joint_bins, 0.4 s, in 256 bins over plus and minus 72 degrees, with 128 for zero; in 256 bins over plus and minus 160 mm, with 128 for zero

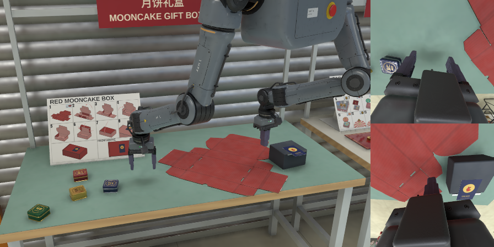R joints -34 1 -10 108 17 -74 3, 213 -205 110, 0 0 -100, -19 -98 0, 0. L joints 7 7 -1 65 -26 -63 -13, 464 253 64, 11 -8 -99, -61 -80 0, 78. Torso joints 679. Base. Camera -644 973 775, 70 -60 -37, -65 -76 -1

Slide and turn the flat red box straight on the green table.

132 123 133 115 123 137 127 0 131 119 101 125 149 121 138 111 128 128 128 128
